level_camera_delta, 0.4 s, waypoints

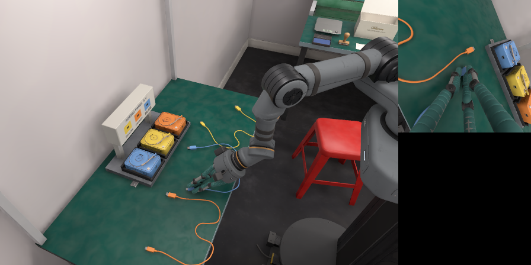R -24 860 552, -73 68 -3, -68 -73 -3, 15. Camera 880, 0 72 69, 100 1 0

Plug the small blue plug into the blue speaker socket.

R498483501500502499485
